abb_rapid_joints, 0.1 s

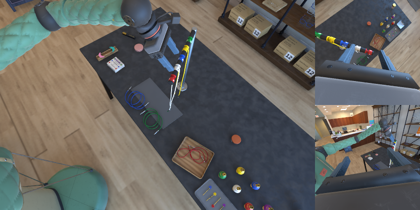R joints 10 60 38 139 -52 60 -18, 448 -342 726, 38 92 -7, 92 -38 10, 110. L joints 87 29 -65 94 -102 80 16, 885 -11 587, 39 -41 -82, -73 -69 0, 70. Torso joints 808. Camera 613 -362 1118, 23 38 -90, 86 -51 0
T_ROB_R: MoveAbsJ [10.0,60.0,38.1,138.6,-51.9,59.8,-18.4], vmax, fine, tool0;
T_ROB_R: g_MoveTo 110.0;
T_ROB_L: MoveAbsJ [86.9,29.0,-65.0,94.1,-101.6,80.2,16.4], vmax, fine, tool0;
T_ROB_L: g_MoveTo 70.5;
Set_torso [807.7];

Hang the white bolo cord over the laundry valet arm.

T_ROB_R: MoveAbsJ [10.0,59.9,38.1,138.5,-51.9,59.9,-18.5], vmax, fine, tool0;
T_ROB_L: MoveAbsJ [87.8,30.9,-64.1,99.1,-100.1,82.6,19.8], vmax, fine, tool0;
